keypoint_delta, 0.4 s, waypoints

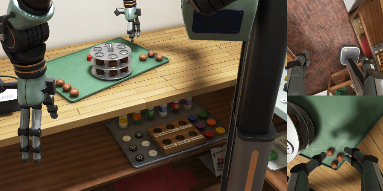R -49 641 1587, 10 100 -1, 24 -1 97, 43, tips 0 -31 145, 12 30 147, -12 29 147. L -220 467 608, 0 100 0, 9 0 100, 126, tips 0 75 145, 12 -74 147, -12 -74 147. Base. Camera 1620, 0 52 85, 100 1 0

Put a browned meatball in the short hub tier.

R563560498555493502514494514t500500500i500500500m500500500 L500500500 B500500500
